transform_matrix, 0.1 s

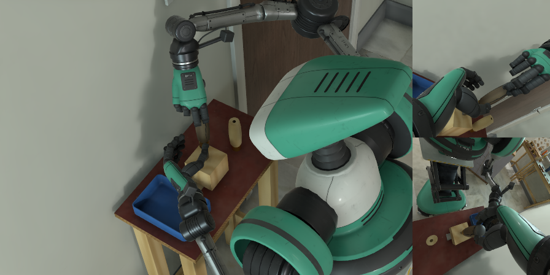R 470 -48 253, 12 -13 -98, -67 72 -18, 21, tips 15 30 124, 24 66 125, 6 64 125, -10 43 55, -22 41 51. L 463 1 189, 19 -98 0, -98 -19 -1, 48, tips 15 -15 124, 21 -78 126, 4 -79 125, -12 -79 122, -27 -81 109. Base. Camera -262 740 1493, 42 -46 -78, -80 -59 -9
right matrix: -0.736 -0.667 0.118 0.470 -0.677 0.725 -0.130 -0.048 0.001 -0.175 -0.984 0.253; gripper: 0.021; thumb: 0.015 0.030 0.124; index: 0.024 0.066 0.125; middle: 0.006 0.064 0.125; ring: -0.010 0.043 0.055; little: -0.022 0.041 0.051
left matrix: -0.006 -0.981 0.193 0.463 -0.001 -0.193 -0.981 0.001 1.000 -0.006 0.001 0.189; gripper: 0.048; thumb: 0.015 -0.015 0.124; index: 0.021 -0.078 0.126; middle: 0.004 -0.079 0.125; ring: -0.012 -0.079 0.122; little: -0.027 -0.081 0.109
base: 0.000 0.000 0.000

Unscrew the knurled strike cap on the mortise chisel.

right matrix: -0.339 -0.928 0.156 0.469 -0.941 0.333 -0.064 -0.049 0.008 -0.168 -0.986 0.254; gripper: 0.006; thumb: 0.017 0.054 0.116; index: 0.022 0.053 0.121; middle: 0.006 0.055 0.120; ring: -0.010 0.044 0.055; little: -0.021 0.041 0.051
left matrix: -0.007 -0.981 0.192 0.463 -0.001 -0.192 -0.981 0.001 1.000 -0.007 0.001 0.189; little: -0.027 -0.080 0.109
